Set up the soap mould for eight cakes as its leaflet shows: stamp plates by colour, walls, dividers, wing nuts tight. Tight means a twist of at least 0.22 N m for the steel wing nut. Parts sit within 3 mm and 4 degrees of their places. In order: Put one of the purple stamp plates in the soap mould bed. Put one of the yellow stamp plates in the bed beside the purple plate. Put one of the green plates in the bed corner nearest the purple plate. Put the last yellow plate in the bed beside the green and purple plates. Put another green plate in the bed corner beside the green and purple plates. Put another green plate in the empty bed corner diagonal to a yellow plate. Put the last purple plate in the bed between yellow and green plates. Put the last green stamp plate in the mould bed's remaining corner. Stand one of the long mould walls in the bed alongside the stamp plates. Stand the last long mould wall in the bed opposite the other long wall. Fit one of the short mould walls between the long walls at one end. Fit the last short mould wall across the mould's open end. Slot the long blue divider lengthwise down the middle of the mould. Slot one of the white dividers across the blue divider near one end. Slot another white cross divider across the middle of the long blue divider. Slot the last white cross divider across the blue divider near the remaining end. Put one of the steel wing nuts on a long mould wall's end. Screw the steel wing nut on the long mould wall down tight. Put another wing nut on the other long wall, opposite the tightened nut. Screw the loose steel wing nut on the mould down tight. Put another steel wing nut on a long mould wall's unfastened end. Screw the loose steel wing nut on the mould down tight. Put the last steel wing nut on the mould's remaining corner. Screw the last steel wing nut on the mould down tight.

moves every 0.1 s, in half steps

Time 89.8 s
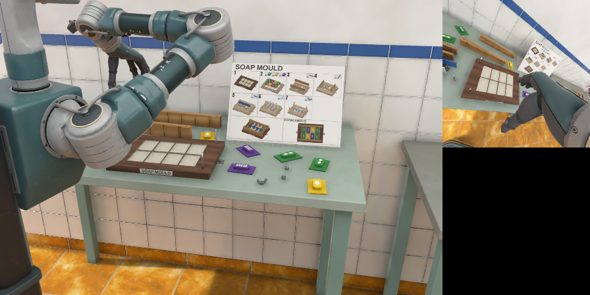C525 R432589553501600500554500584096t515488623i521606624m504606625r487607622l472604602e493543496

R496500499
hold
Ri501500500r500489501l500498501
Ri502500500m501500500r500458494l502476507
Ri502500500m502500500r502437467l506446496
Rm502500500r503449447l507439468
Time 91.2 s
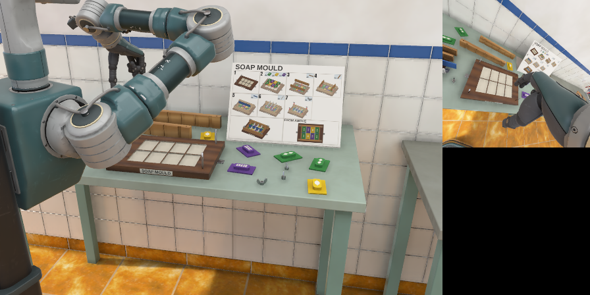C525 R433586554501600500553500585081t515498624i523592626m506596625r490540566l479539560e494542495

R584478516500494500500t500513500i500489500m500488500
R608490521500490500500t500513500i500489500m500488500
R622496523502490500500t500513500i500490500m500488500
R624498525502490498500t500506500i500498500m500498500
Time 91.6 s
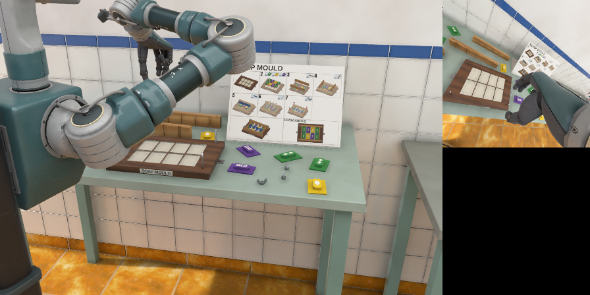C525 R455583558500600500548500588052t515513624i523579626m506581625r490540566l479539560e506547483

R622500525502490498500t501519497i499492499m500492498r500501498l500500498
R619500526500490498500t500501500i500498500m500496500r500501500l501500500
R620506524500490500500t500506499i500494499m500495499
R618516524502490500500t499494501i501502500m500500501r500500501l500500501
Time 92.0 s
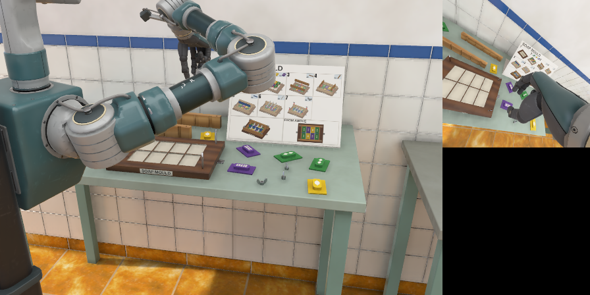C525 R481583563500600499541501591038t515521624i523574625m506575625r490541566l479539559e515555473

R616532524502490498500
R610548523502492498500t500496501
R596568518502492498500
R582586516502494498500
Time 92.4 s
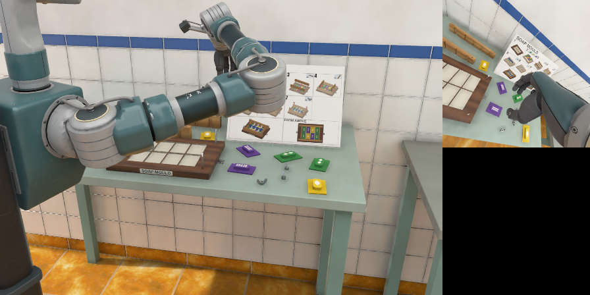C525 R504593568500600500535500594043t515518624i524576625m506576625r490541566l478539559e520564467

R563604513500496500500
R543614509500496500500
R525620506e506546491
R514624502e505550493
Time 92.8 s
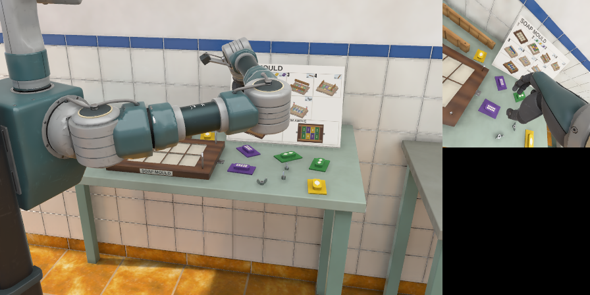C525 R515617570500600500532501595043t515518625i524576625m506576625r490541566l478539559e522574465

R504622501
R498624500
R496620499
R496602499
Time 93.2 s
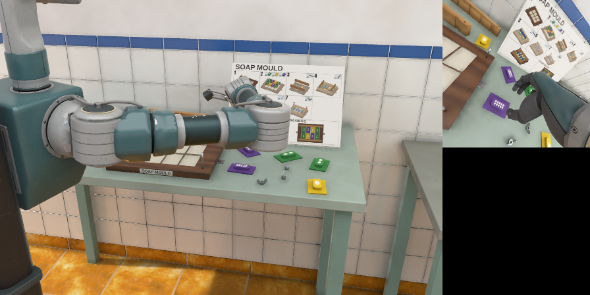C525 R516643570500600500532500595043t515518625i524576625m506576625r490541566l478539559e522586465

R496576499
R498548500
R498524500
hold
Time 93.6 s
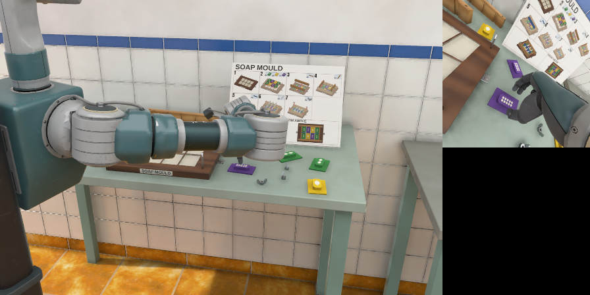C525 R516655570500600500532500595043t515518625i524576625m506576625r490541566l478539559e521591466

hold
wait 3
R496498497
R494498497
hold
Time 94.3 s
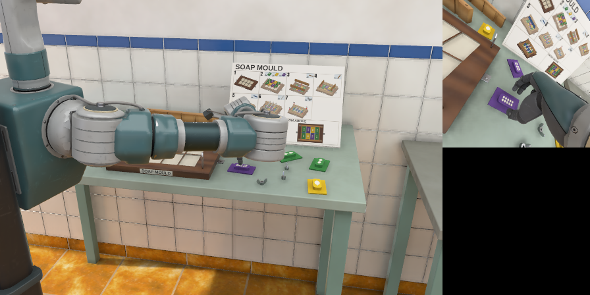C525 R516655570500600500532500595043t515518625i524576625m506576625r490541566l478539559e521591466

R496498499
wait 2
R496506501
R494520501498498498500
R494532501496498497500
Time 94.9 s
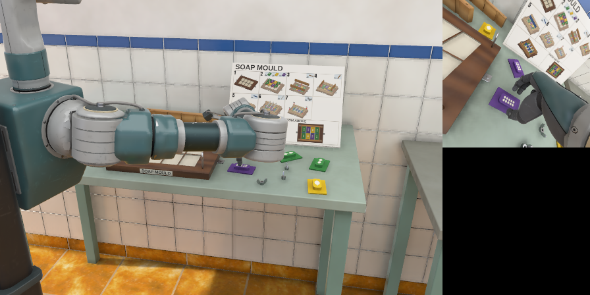C525 R515657570500600500531500595043t515518625i524576625m506576625r490541566l478539559e520592466

R494534501t500502500m500499500
R496524501t500506500i500496500m500495500
R496510499500500500500
Rt500505500i500496500m500495500
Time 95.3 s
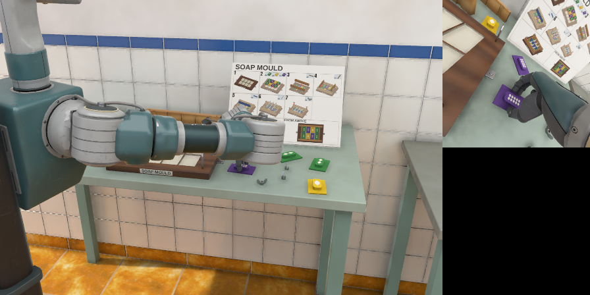C525 R515662570501600498531501595035t515522625i524573625m506572625r490541566l478539559e520594468

Rt500505500i500496500m500495500
Rt500504500i500496500m500495500
Rt500504500i500496500m500495500
Rt500505500i500496500m500495500
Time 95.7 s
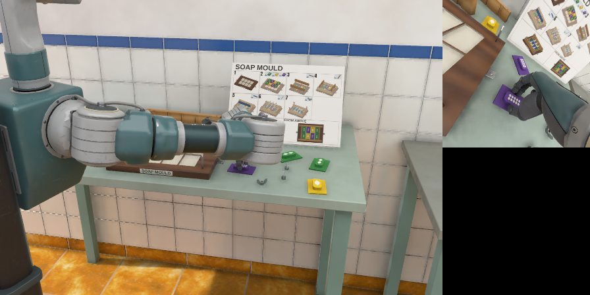C525 R515662570500600498531501595025t515527625i524569625m506567626r490541566l478539559e520594468

Rt500500499i500496500m500499500
Ri500496500
Rt500500499i500498500
Rt500508499m500496499r500500499
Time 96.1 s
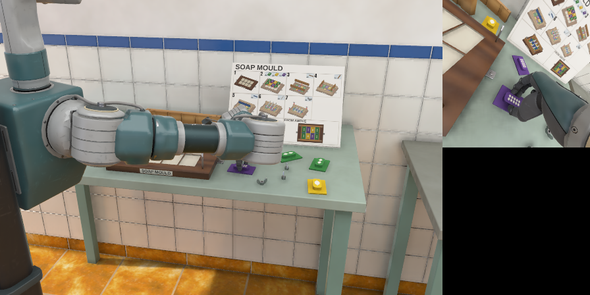C525 R515662570500600499531501595024t515526624i524565625m506566626r490541566l478539559e520594468

Rt501515497i499497499m500493498r500500497l501500497
Rt502519495i499495498m500491497
Rt501516496i499493498r500500497
R498490500r500500497l501501497
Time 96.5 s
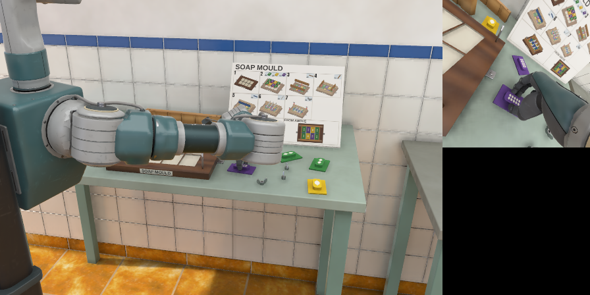C525 R515662570500600499531501595021t515529624i524566625m506565626r490540563l479539557e520594468

R498476500
R494452499500502500500r500500497
R488428500500506500500r500501497l500500498
R469410505500520500500
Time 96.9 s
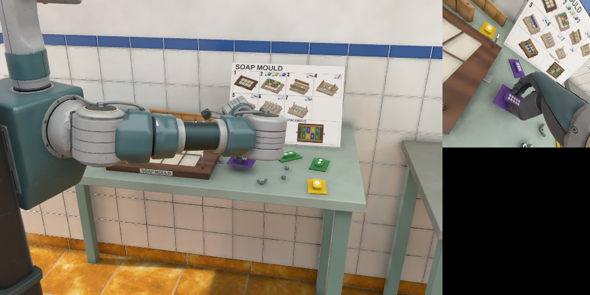C525 R514653570500600499533501594021t515529624i524565625m506565626r490541560l479540554e520590467

R444406509500536498500r500501497l500500498
R423424513501550496500
R414456516501560496500
R408484519500564498500r500501499l500501499
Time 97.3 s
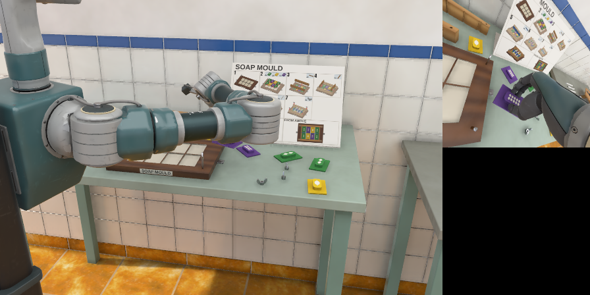C525 R501638573502600500562499578021t515529624i524565625m506565626r490541557l479540552e517584477

R408496519501566496500
R408500517499566496500
R408500517499566496500
R406502516499564496500e404492599
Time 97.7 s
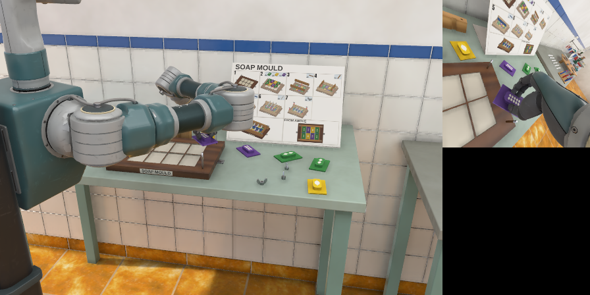C525 R483637577504600499591497541021t515529624i524565625m506565626r490542557l478541551e503585497

R406502516497564495500e392476595
R408508519497566495500e384494584
R410522517497564495500e376524574
R425548512496552497500e389540554
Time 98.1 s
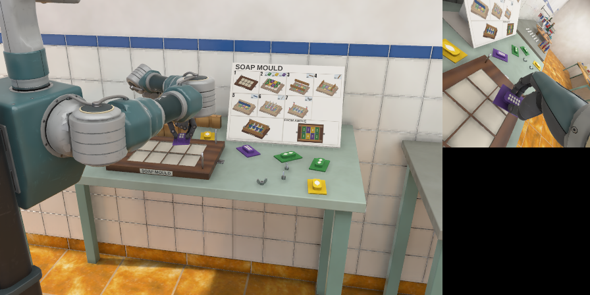C525 R464640581506600495600494496021t515529624i524565625m506565626r490542557l478541551e480585514

R450570508498534498500
R477570502500518498500
R492550499
R498524498
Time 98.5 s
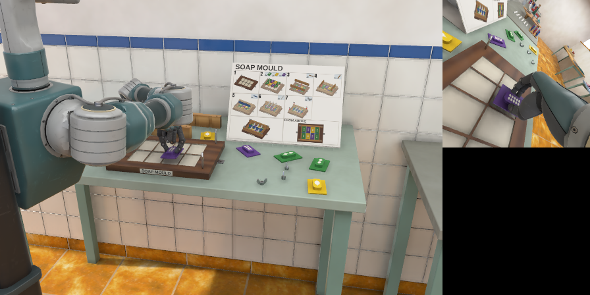C525 R457653582506600493597492479021t515529624i524565625m506565626r490542556l478541551e468592518

hold
hold
R500500498
R500504500
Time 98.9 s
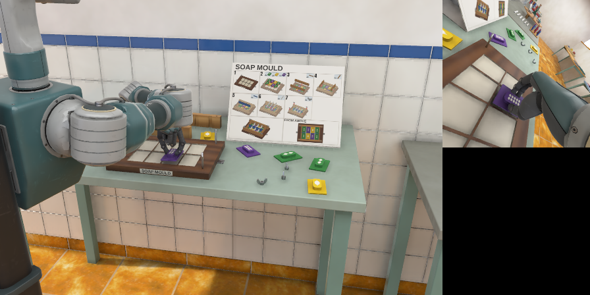C525 R458654582506600494598493479021t515529624i524565625m506565626r490542556l478541551e468593518

R500506500502502500500
R500508500
R498508500
Rm499490496r499501499l500501500
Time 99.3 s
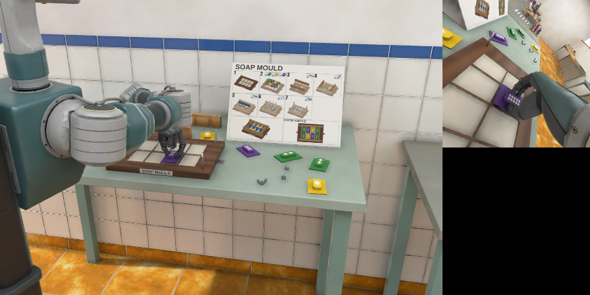C525 R458656583506600494597493478021t515529624i524565625m506565626r490542556l478541551e467594518

R496500501
R498500502
hold
R498504500502500502500
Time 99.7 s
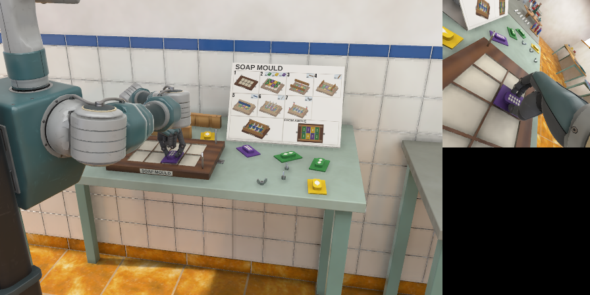C525 R458656583506600494597493478021t515529624i524565625m506565626r490543556l478542551e467594519

R498506498
R501508496507500507500
R501508496510500510500
R501506496
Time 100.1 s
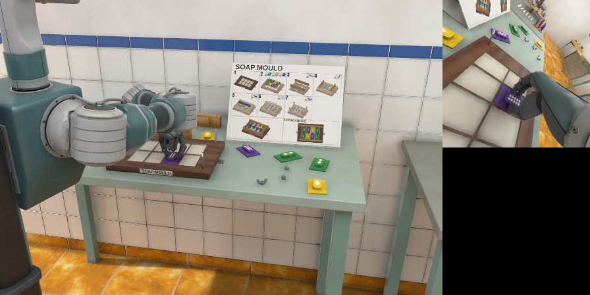C525 R458658583501600500598499478021t514529624i524565625m506565626r490543556l478542551e471595517

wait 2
Rt501508498i500497499m500495498
Rt500499500i500499500m500499500
Ri500501500m500501500
Rt500499500i500502500m500502500
Rt500498500i500503500m500502500
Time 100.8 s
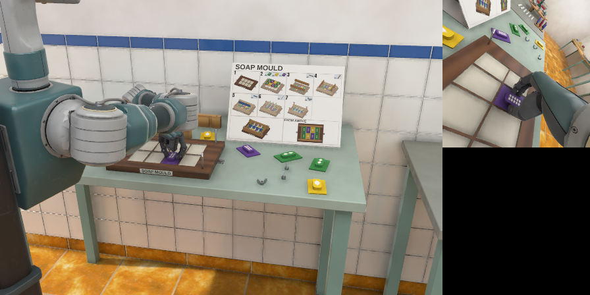C525 R458658583500600500598499478025t514527624i524567625m506567626r490543556l478542551e471595517

Rt500497500i500503500m500503500
hold
Rt500497500i499500500
R498492498t501494500i500503500m500505500r500499502l500499501
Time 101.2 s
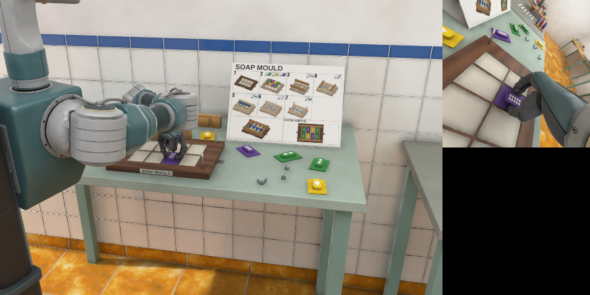C525 R458658583500600499598499478030t514524624i523569625m506569626r490543556l478542551e471595517

R498482498t501491500i500506500m500508500r500500504l501498505
R498462498t501494500m500506500r500499504l500499503
R498444498t500498500i500504500r500498506l501499505
R498440498r500498505l501499504
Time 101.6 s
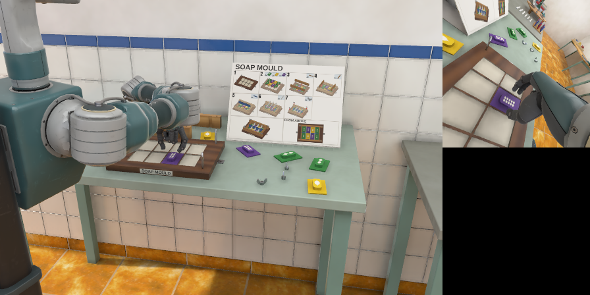C525 R458649583501600500598499478043t515517624i524575625m506576626r490541562l478540556e473591517

R500454498r500499504
R500472498m501500500l500500502
R498488500r500500502l500500501
Rl500500501
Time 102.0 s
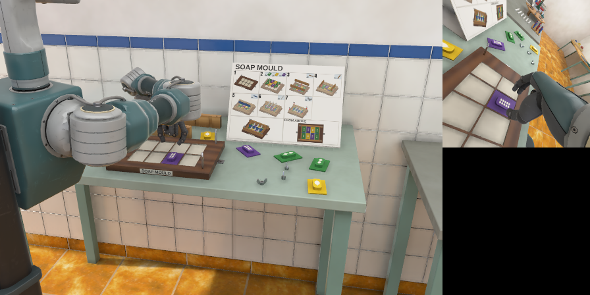C525 R458644583500600500598499478043t515518624i524576625m507576626r490540565l478539559e474588517

hold
hold
B502500501
B509502502
B518504505
